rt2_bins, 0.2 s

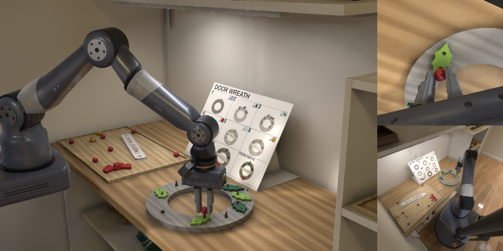R 404 -462 856, 0 0 -100, -61 79 0, 20. Base. Camera -245 -1414 1460, 51 80 -30, 84 -54 -3

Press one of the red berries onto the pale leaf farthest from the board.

0 128 128 125 128 128 128 231 128 128 128
